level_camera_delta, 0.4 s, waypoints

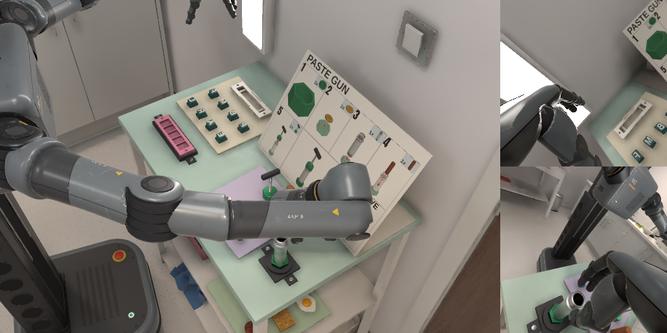R 64 909 590, -5 100 -2, -93 -3 38, 40, tips 17 18 124, 26 74 125, 6 75 125, -13 41 66. L -105 770 1183, 0 100 0, -95 0 -32, 96, tips 17 13 122, 29 -106 123, 6 -107 125, -18 -107 121. Base. Camera 1038, 0 76 65, 100 0 0

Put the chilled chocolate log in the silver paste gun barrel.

R505460529501471500485t501507500i500494499m500494499r500500500 L500500500 B500500500
